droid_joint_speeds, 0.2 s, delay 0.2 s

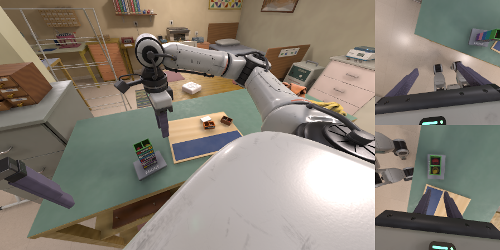R joints 90 56 -75 113 -84 103 -10, 412 -248 164, 1 0 -100, 93 -37 0, 42. L joints 108 34 -82 116 -69 99 -95, 350 106 225, 0 0 -100, 0 -100 0, 128. Torso joints 322. Base. Head -48 43. Camera 125 -62 496, 48 -54 -68, -75 -66 0

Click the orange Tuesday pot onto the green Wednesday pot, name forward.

[-0.32, 0.73, -0.03, -0.09, -0.20, -0.27, -0.55, 0.67, 0.00, 0.00, 0.00, 0.00, 0.00, 0.00, 0.00, 0.00, 0.000, 0.000, 0.000, 0.00, 0.00, 0.00]
